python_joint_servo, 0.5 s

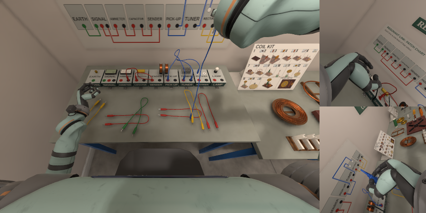R joints 110 66 -72 135 109 -136 -103, 470 -160 445, 92 30 -26, 17 -89 -42, 0, tips 14 30 89, 16 47 91, 6 38 52. L joints -15 24 4 131 15 -23 112, 434 291 199, 76 -65 0, -65 -76 0, 11, tips 15 -23 90, 14 -57 91, 5 -37 62. Torso joints 285. Base. Head 0 55. Camera 105 0 576, 50 0 -87, 0 -100 0
right.servo_j([1.920, 1.159, -1.265, 2.352, 1.901, -2.372, -1.802])
right.gripper.move(0.000)
right.move_thumb(0.014, 0.030, 0.089)
right.move_index(0.016, 0.047, 0.091)
right.move_middle(0.006, 0.038, 0.052)
left.servo_j([-0.257, 0.421, 0.068, 2.279, 0.260, -0.407, 1.960])
left.gripper.move(0.011)
left.move_thumb(0.015, -0.023, 0.090)
left.move_index(0.014, -0.057, 0.091)
left.move_middle(0.005, -0.037, 0.062)
torso.move(0.285)
base.move(0.000, 0.000, 0.000)
head.move(0.001, 0.962)

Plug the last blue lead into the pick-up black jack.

right.servo_j([1.930, 1.183, -1.188, 2.309, 1.753, -2.360, -1.848])
right.move_thumb(0.017, 0.049, 0.077)
right.move_index(0.020, 0.029, 0.077)
left.gripper.move(0.012)
left.move_thumb(0.014, -0.023, 0.090)
head.move(0.000, 0.960)
